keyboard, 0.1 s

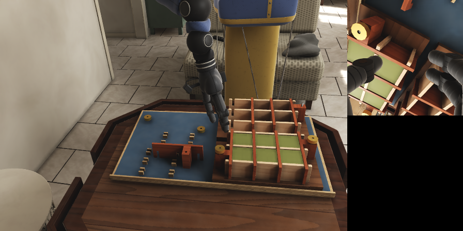R 101 596 820, 20 96 -19, -17 22 96, 68, tips 0 -46 176, 15 44 178, -15 44 178. Camera 1493, -5 57 82, 100 8 0

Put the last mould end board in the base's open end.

> a22 f3 s10 i3 e4 l2
